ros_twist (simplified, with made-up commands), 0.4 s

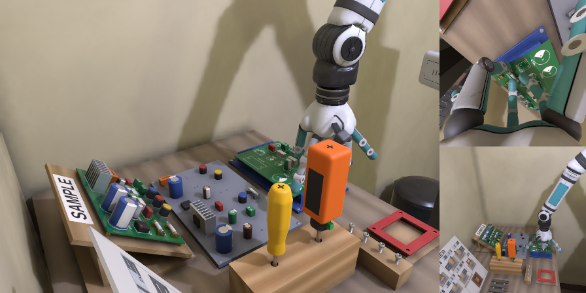R 472 43 52, 0 0 -100, 36 -93 0, 26, tips 0 -21 147, 113 -37 129, 12 17 147, -12 17 147, -111 -36 131. Base. Camera 790 604 420, -16 -88 -45, -98 19 -3

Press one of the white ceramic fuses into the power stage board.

twist: {linear: {x: 0.004, y: 0.001, z: -0.006}, angular: {x: 0.00, y: 0.00, z: 0.00}}
gripper: {position: 0.026}
thumb: {thumb_x: 0.000, thumb_y: 0.000, thumb_z: 0.000}
index: {index_x: 0.000, index_y: 0.000, index_z: 0.000}
middle: {middle_x: 0.000, middle_y: 0.000, middle_z: 0.000}
ring: {ring_x: 0.000, ring_y: 0.000, ring_z: 0.000}
little: {little_x: 0.000, little_y: 0.000, little_z: 0.000}
cmd_vel: {linear: {x: 0.000, y: 0.000}, angular: {z: 0.000}}
